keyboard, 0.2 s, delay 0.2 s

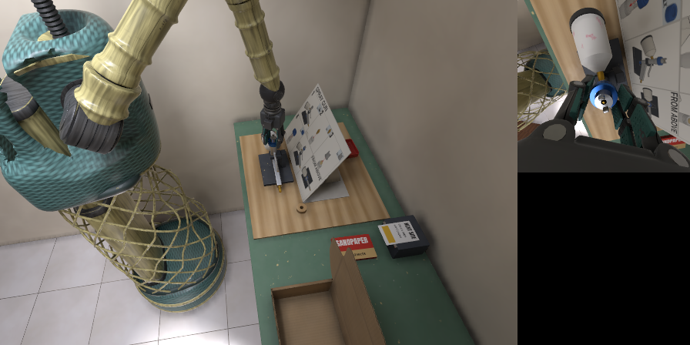R 10 825 865, 0 100 0, 91 0 -42, 42. Base. Camera 1014, -5 76 64, 100 6 0

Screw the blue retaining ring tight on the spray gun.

> z13
